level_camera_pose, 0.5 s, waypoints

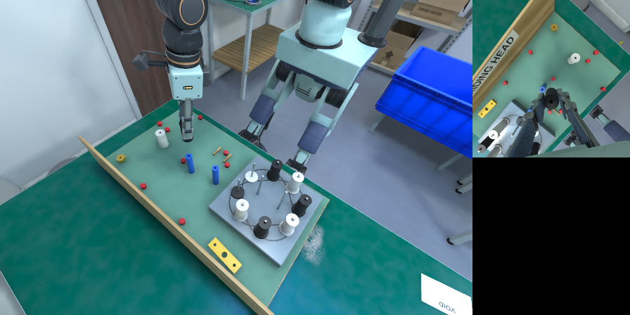R -109 412 400, -10 99 -3, -30 0 96, 29. Base. Camera 589, 5 80 60, 100 -6 0
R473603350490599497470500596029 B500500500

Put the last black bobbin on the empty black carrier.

R509601321495600492421501561000
